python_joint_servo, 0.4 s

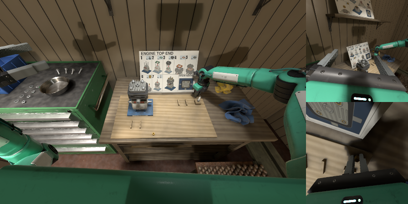R joints 88 33 -117 66 -79 63 -1, 715 -300 24, 0 0 -100, 53 -85 0, 15. L joints 26 34 44 140 -89 91 -4, 415 352 481, 79 -61 -7, -61 -78 -10, 110. Torso joints 655. Base. Head 2 50. Camera 131 4 641, 64 3 -77, 4 -100 0
right.servo_j([1.539, 0.576, -2.048, 1.146, -1.380, 1.107, -0.025])
right.gripper.move(0.015)
left.servo_j([0.448, 0.585, 0.766, 2.449, -1.558, 1.581, -0.076])
left.gripper.move(0.110)
torso.move(0.655)
base.move(0.000, 0.000, 0.000)
head.move(0.041, 0.878)

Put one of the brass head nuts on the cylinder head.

right.servo_j([1.546, 0.579, -2.048, 1.158, -1.382, 1.110, -0.026])
right.gripper.move(0.000)
left.servo_j([0.449, 0.586, 0.766, 2.449, -1.557, 1.581, -0.075])
